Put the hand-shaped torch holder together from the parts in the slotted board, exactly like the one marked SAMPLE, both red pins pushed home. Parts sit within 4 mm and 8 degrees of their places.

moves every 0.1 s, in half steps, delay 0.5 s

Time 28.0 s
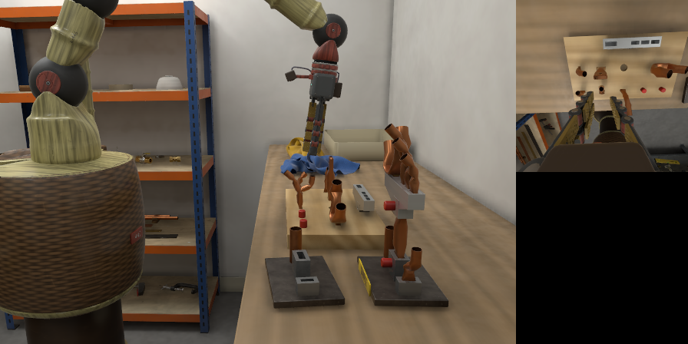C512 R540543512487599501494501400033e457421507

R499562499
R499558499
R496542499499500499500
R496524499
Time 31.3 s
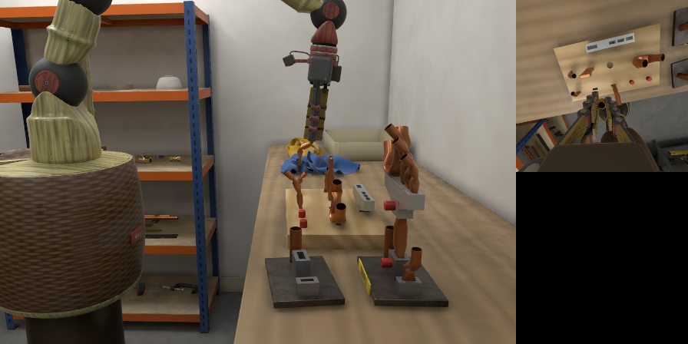C512 R538532501489599502475499403013e452416502

R480514369497546497500
R480514369497546497500
R480514369496546499500
R480512369496544499500
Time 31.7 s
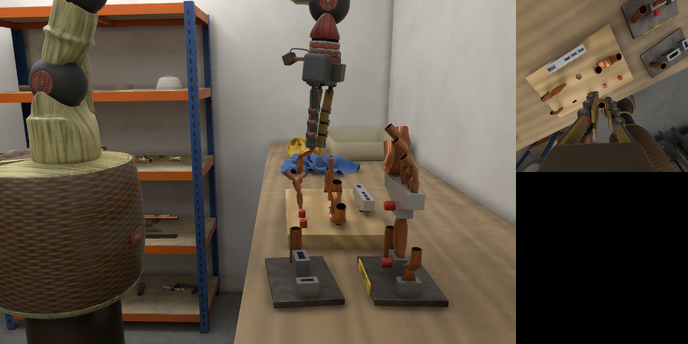C512 R535534474491600504447499415013e450416490

R482514370497544497500
R480514371499542499500
R480516371499538499500
R480518374499536499500
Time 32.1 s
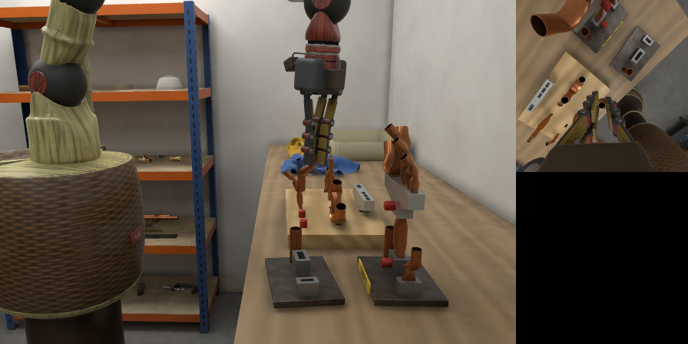C512 R531537446494600506421499438013e449418477

R483526388499530499500
R486536408499524499500
R492542445497516500500
R497536477497510500500
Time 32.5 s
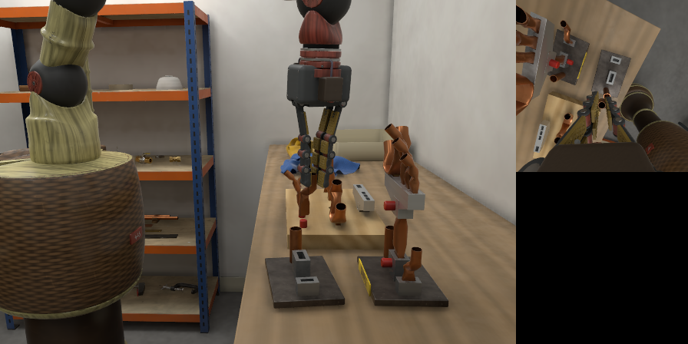C512 R527541417497600507406500467013e450424463

R500520497
hold
R497496503499500499500
hold
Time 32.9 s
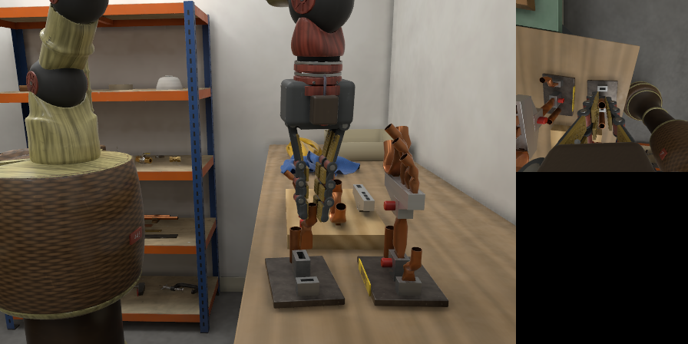C512 R524547393499600508401500489013e451434449

hold
hold
hold
R500494506
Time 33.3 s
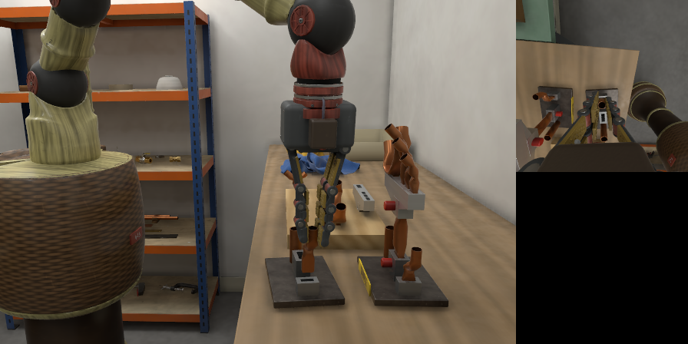C512 R524552389499600507400500494013e452437446

R500494508
hold
hold
hold
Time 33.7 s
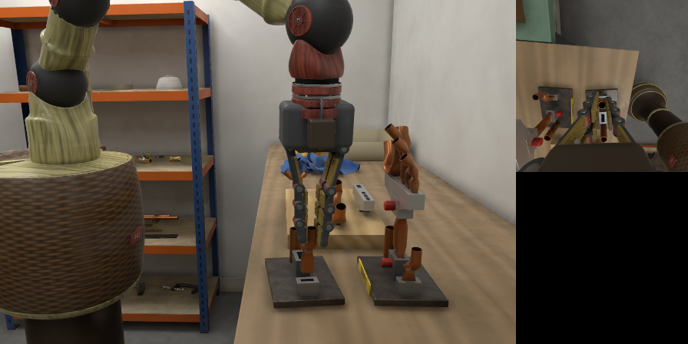C512 R523553389500600507400500494013e452437446

hold
hold
hold
hold
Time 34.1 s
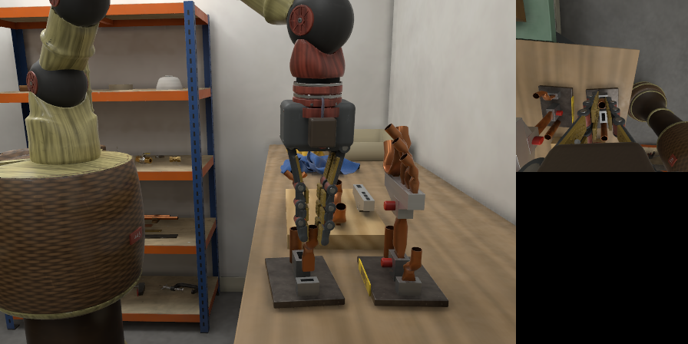C512 R524552390500600507400500494013e452437447

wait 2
R497500503
R499504504
R497508506
R497508506499500499500
R497506506
R497504506
R497504506
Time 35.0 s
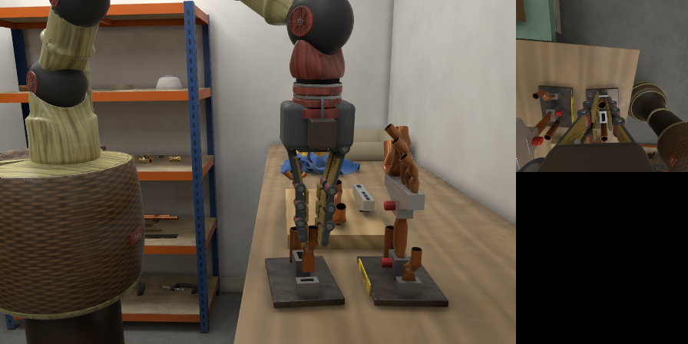C512 R524553390500600507400500494013e452437446

R499504504
R499504501
R499504501
R497504503
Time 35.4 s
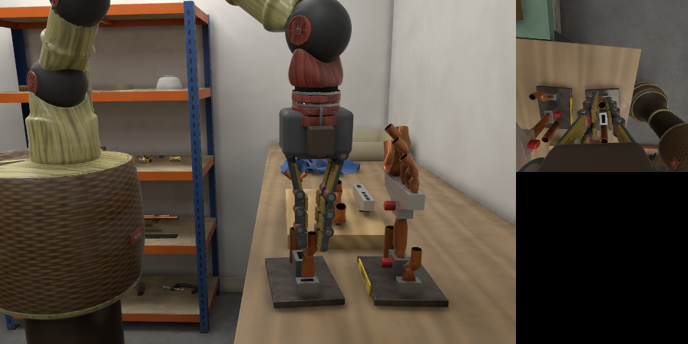C512 R524555390500600507400500494013e452438447

R497506503
R497506503
R499506501
R499506501
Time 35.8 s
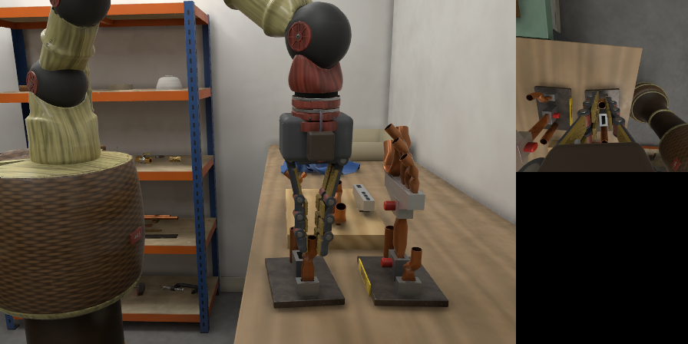C512 R523557391500600507400500494013e452438446

R497506503
R497504503
R499502504
R499502504
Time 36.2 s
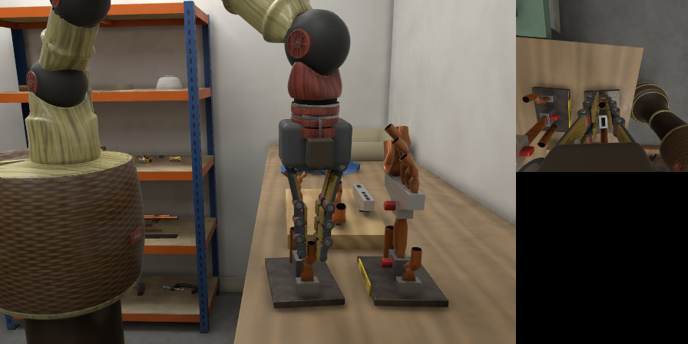C512 R523559391500600507400500494013e453439446

hold
R499498501
hold
R497498503
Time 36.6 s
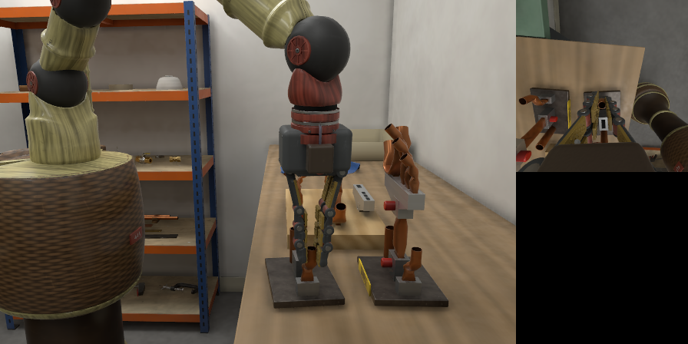C512 R523561391500600507400500494013e453440446

hold
R497498503497500500510
R497498503499500501507
hold
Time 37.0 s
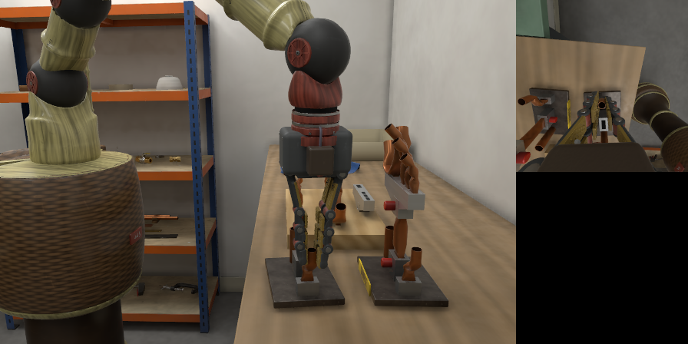C512 R524562391500600507400500494013e453441446

hold
hold
hold
hold
